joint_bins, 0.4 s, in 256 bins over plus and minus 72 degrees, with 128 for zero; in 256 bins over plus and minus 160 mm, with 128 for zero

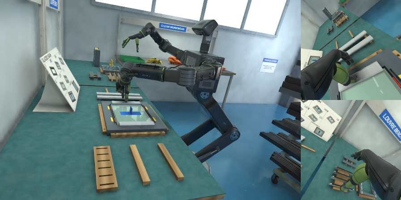R joints 109 67 -77 110 -104 82 -137, 495 -306 294, 17 0 -99, 99 0 17, 96, tips 15 -12 123, 21 106 124, 4 106 125, -13 107 122, -28 104 102. L joints 88 44 -94 74 123 -66 -59, 535 188 56, -5 -1 -100, -15 99 0, 43, tips 15 -17 124, 24 -75 126, 7 -74 125, -10 -40 66, -22 -40 59. Torso joints 326. Base. Camera 623 1275 454, -20 -92 -34, -98 16 14

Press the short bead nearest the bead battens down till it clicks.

128 128 128 128 128 128 128 255 128 128 128 128 128 128 128 128 128 128 128 128 128 128 128 129 127 126 127 130 129 127 74 128 127 128 128 128 128 128 128 128 128 128 128 129 128 128 127 128 128 128
